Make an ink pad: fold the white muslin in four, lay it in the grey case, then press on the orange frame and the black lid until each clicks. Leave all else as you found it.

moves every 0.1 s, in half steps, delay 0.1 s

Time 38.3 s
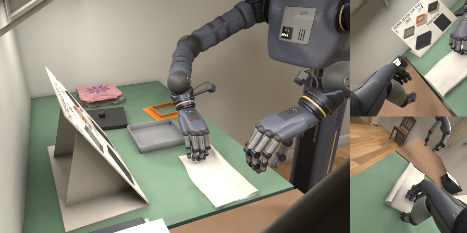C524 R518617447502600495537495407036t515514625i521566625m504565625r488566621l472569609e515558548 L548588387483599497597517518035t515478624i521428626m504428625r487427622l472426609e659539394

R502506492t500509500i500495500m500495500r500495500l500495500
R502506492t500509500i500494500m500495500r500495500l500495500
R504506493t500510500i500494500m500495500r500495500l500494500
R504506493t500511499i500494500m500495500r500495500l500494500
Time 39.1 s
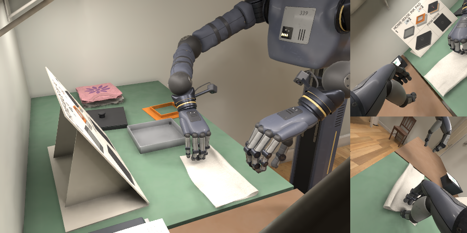C524 R519617445502600495537495407016t515521625i521552626m504552626r487553622l472555610e515558546 L548588387483598497597517518035t515478624i521428626m504428625r487427622l472426609e659539394

R504508493t500513499r500495500
Rt500514499m500498500
R501508496t501514498
Rt501514498
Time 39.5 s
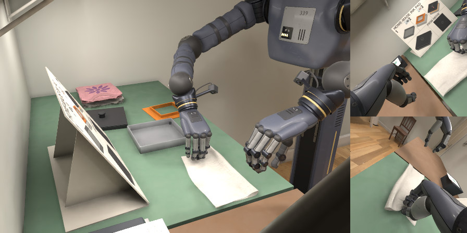C524 R519617444502600495537495407005t514527626i521546624m504547625r487547622l472549610e516558545 L548588387483599497597517518035t515478624i521428626m504428625r487427622l472426609e659539394

R501506496t501513499
R504496495
R504486493t500513499i500502501
R503468490t500512496i500498499m500497498
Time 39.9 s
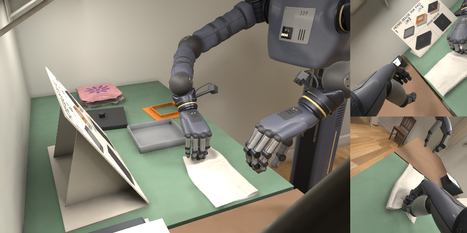C524 R520617443503600495537494407000t515534626i521548625m504548626r487547622l472549610e516558545 L548588387483599497597517518035t515478624i521428626m504428625r487427622l472426609e659539394

R503456490t501519493i499492497m500495497
R504460493t502525489i499487495m501493496e490474497
R504472495t502526490
R501486498i498487495
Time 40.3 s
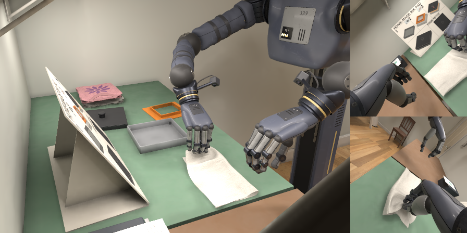C524 R520609441503600494537494407000t515538626i522550626m504547626r487547622l472549610e514554544 L548588387483599497597517518035t515478624i521428626m504428625r487427622l472426609e659539394

hold
hold
R500500500
R500498500
R500490500
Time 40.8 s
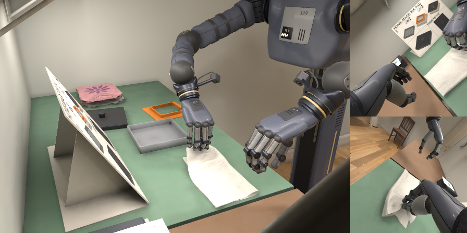C524 R520607441503600494537494407000t516538626i524550625m505548626r487547622l472549610e514553544 L547588387483599497597517518035t515478624i521428626m504428625r487427622l472426609e659539394

R500482500
R500478500
R500478500
R500486500
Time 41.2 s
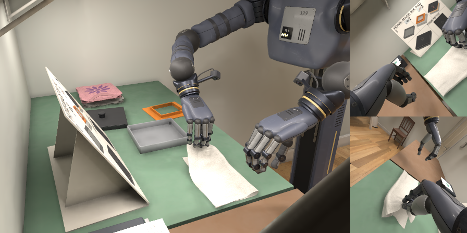C524 R520604441503600494537494407000t516538626i524550625m505548626r487547622l472549610e513551544 L547588387483599497597517518035t515478624i521428626m504428625r487427622l472426609e659539394

hold
hold
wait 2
R499510502
R499524504498500499500
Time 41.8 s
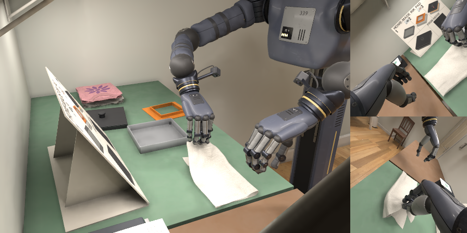C524 R520602441503600494537494407000t516538626i524550625m505548626r487547622l472549610e513551544 L547588387483599497597517518035t515478624i521428626m504428625r487427622l472426609e659539394

R498538506496500499500
R498548508496500499500
R498546508496500499500
R498538506
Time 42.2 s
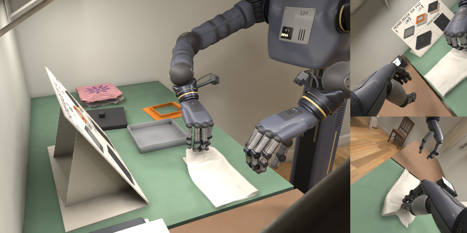C524 R520610442503600493537492407000t516538626i524550625m505548626r487547622l472549610e514555545 L547588387483599497597517518035t515478624i521428626m504428625r487427622l472426609e659539394

R498530506498500499500
R499522504t501525490i496488495l500501500
R496514505t500514494i497497498m499502499r499508501l498506501
R499504504t499494498i499513501m499516500r499520501l498518502
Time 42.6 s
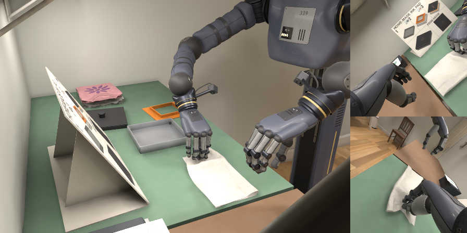C524 R520617443504600491537490407000t516538626i523550626m505548626r487547622l472549609e516559546 L548588387483599497597517518035t515478624i521428626m504428625r487427622l472426609e659539394

R498504506t499479499i500525500m499525500r499527500l501529500
R498500506t500474500i499526499m500522500r500518499
R498500508502500501500t500476500m500516500r501510499l502512498
R498502508t500481500i499506500r501507500l501505499
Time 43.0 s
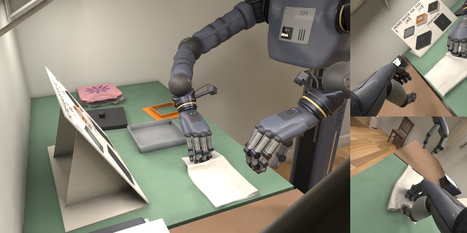C524 R520617444504599491537490408030t515526624i522572626m504570625r486572622l472576610e516560547 L548588387483599497597517518035t515478624i521428626m504428625r487427622l472426609e659539394

R498502508502500501500t500486499r501505500
R496504507
R495504509502500501500t500493500
R497502510t500503501i500497499m500498499r500494500l500494500
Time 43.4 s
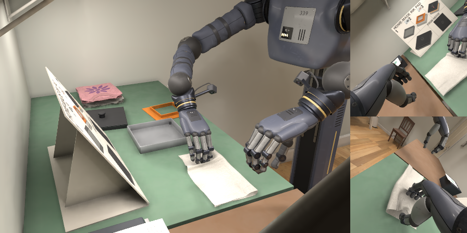C524 R519617445503600492537491407052t516511623i521578626m504578625r488579622l473581610e515559548 L548588387483599497597517518035t515478624i521428626m504428625r487427622l472426609e659539394

R498502508502500501500t500513500i500493499m500496499
R496502507t501520498i500490498m500495499
R498502506502500501500i500492499m500495499r500497500l500497500
R498502506t499493502i500507501m500504501r500506500l500506500e495492503
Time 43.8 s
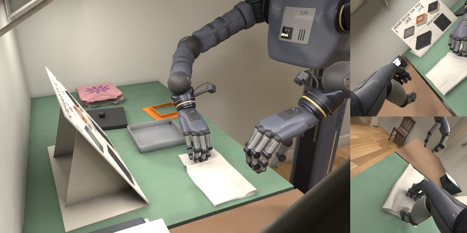C524 R518617447503600493537493407036t516522623i521571624m504575624r488573622l472575610e515559549 L547588387483599497597517518035t515478624i521428626m504428625r487427622l472426609e659539394

R498500506t499487502
R498498506501500503500t499487502
R498502508t499490501
R496502507t500491501
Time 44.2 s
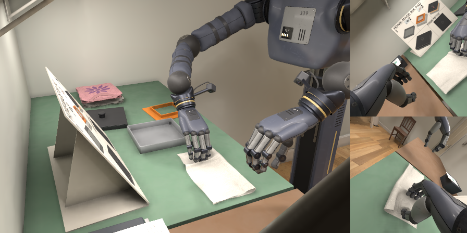C524 R518617448502600495537494407042t515520624i521577625m504578625r488579622l472581610e514557549 L548588387483599497597517518035t515478624i521428626m504428625r487427622l472426609e659539394

Rt500492500
hold
R499502502t500493500
hold
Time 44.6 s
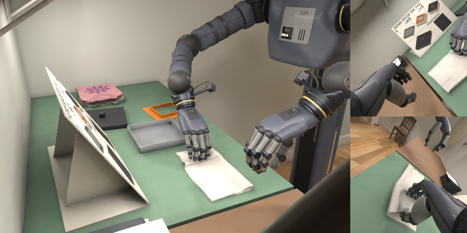C524 R518617448502600495537495407048t515515624i521578625m504578625r488579622l472581610e514557550 L548588387483599497597517518035t515478624i521428626m504428625r487427622l472426609e659539394

Rt500495500
R499504502504500501500t500496500
R500506500506500502500
R500506500
R500508500502500501500t500502501i500496500m500496500r500496500l500497500
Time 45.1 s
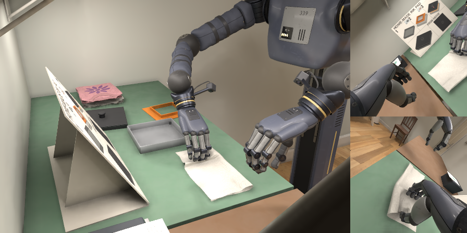C524 R518617448501600497537497407049t515514624i521578625m504578625r488579622l472581610e514557549 L548588387483599497597517518035t515478624i521428626m504428625r487427622l472426609e659539394

R500506500t500504500i500495500m500495500r500495500
R501506498t500505500i500495500m500495500r500495500l500496500
R502508494t500505500i500495500m500495500r500495500l500496500
R504506493t500501500i500495500m500495500r500495500
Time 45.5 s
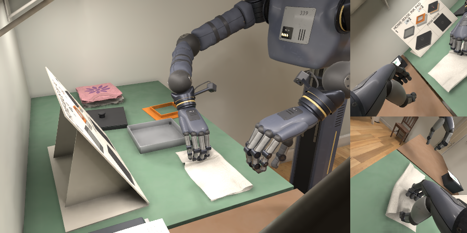C524 R518617448500600498537498407044t515514625i521573625m504574625r488574622l472578610e514556548 L548588387483598497597517518035t515478624i521428626m504428625r487427622l472426609e659539394

R504506493i500494500m500495500r500494500l500496500
R505508491i500494500m500495500r500494500l500496500
R504506493t500503500i500494500m500495500r500494500l500496500
R504506493t500503500i500494500m500495500r500494500l500496500
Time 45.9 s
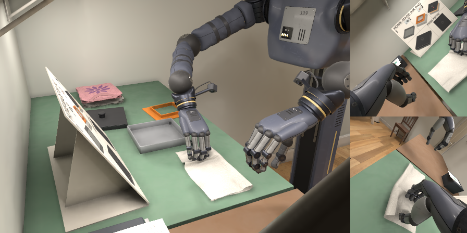C524 R518617447500600498537498407042t515510625i521567626m504567625r488567622l472573610e514556547 L548588387483599497597517518035t515478624i521428626m504428625r487427622l472426609e659539394

R502508492499500497500i500494500m500495500r500494500l500495500
R502508492i500493500m500495501r500494500l500495500
R504508493498500499500i500493500m500496501r500494500l500494500
R504508493498500499500i500492499m500495500r500494500l500494500
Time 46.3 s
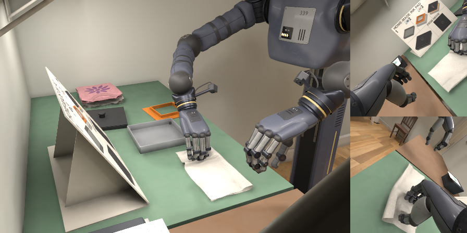C524 R518617446501600498537498407037t515509625i521561626m504560625r488560622l472567610e515557546 L548588387483598497597517518035t515478624i521428626m504428625r487427622l472426609e659539394

R504508495i500492499m500495500r500494500l500494500
R504508495499500497500i500493499m500495500r500494500l501494500
R504508493497500497500i500494499m500495500r500494499l501494500
R504508493i500495499m500495500r500495499l500494500
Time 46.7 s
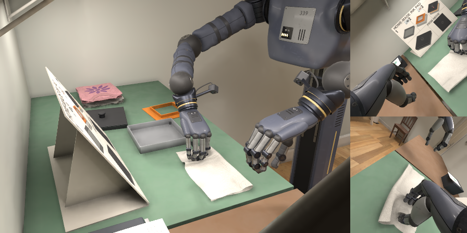C524 R519617445501600497536497407031t515507625i521552626m504553625r487552622l472559610e515557545 L548588387483599497597517518035t515478624i521428626m504428625r487427622l472426609e659539394

R504508493496500499500m500495500l500494500
R505508491t500518499i499497499m500499499l500494499
Rt501528497i499493497m500497498
Rt501535495i498490495m501495497
